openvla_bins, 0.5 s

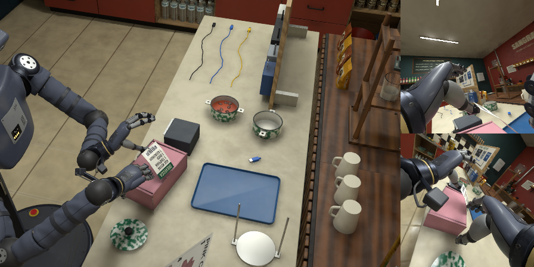R -218 163 1443, 7 43 90, 58 -75 32, 84, tips 15 -3 124, 21 95 125, 4 97 125, -13 97 122, -28 97 106. L -175 3 1517, 91 1 42, -18 92 36, 96, tips 15 8 123, 21 -106 124, 4 -106 126, -12 -106 122, -28 -105 102. Base. Camera 1280, 3 -72 -69

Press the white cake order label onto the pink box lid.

127 130 126 129 117 115 115 128 142 128 128 115 128 128 112 128 128 112 128 129 114 130 112 133 131 130 113 114 255 129 128 128 128 128 128 128 128 128 128 128 128 128 128 128 128 128 128
